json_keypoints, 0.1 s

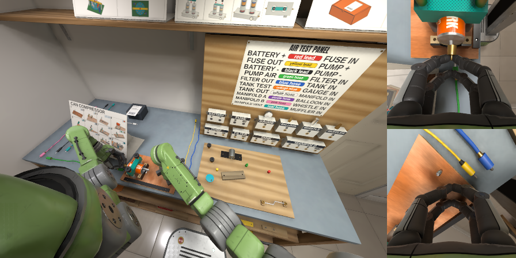R 361 205 32, 1 1 -100, -72 -69 -2, 0, tips 18 -3 145, 18 7 145, -18 4 145, -18 -5 145. L 364 496 53, -1 -47 -88, -100 2 0, 3, tips 18 8 145, 18 -10 145, -18 -4 147, -18 7 146. Base. Camera 105 18 748, 66 15 -74, 23 -97 0
{"right": {"points": [359.4, 203.8, 152.5, 368.2, 211.9, 32.6, 353.7, 198.1, 32.3], "thumb": [18.4, -3.3, 145.1], "index": [18.4, 6.5, 145.2], "middle": [-18.4, 4.5, 145.2], "ring": [-18.4, -5.3, 145.1]}, "left": {"points": [364.8, 552.2, 159.4, 352.9, 496.5, 53.2, 375.4, 496.1, 53.3], "thumb": [18.2, 8.5, 145.3], "index": [18.4, -10.0, 145.5], "middle": [-18.4, -3.9, 146.6], "ring": [-18.4, 7.2, 146.3]}, "base": [0.0, 0.0, 0.000]}

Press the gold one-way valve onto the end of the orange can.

{"right": {"points": [359.1, 202.9, 134.2, 366.7, 209.6, 14.2, 352.3, 195.8, 14.2], "thumb": [18.3, 13.5, 136.1], "index": [18.4, -17.8, 132.0], "middle": [-18.4, -20.9, 131.0], "ring": [-18.4, 19.6, 131.0]}, "left": {"points": [366.1, 553.8, 156.6, 355.2, 497.8, 50.6, 375.2, 497.4, 50.6], "thumb": [18.2, -0.5, 141.3], "index": [18.4, 3.9, 138.5], "middle": [-18.4, 13.1, 137.5], "ring": [-18.4, -9.8, 138.3]}, "base": [-0.1, 0.0, 0.000]}
